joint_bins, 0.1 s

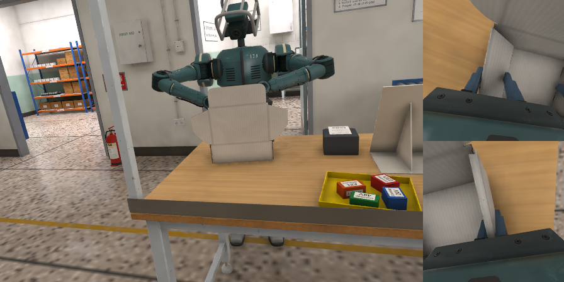R joints 88 32 -109 97 -116 63 -107, 527 -129 21, 35 0 -94, 2 -100 0, 9. L joints 85 27 -98 96 -117 75 -104, 527 83 61, 36 1 -93, 1 -100 -1, 46. Torso joints 349. Base. Camera 1680 50 414, -95 -15 -28, -13 99 -11

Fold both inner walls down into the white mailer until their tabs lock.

128 128 128 128 128 128 128 0 126 127 126 126 126 127 129 83 128 128 128 128
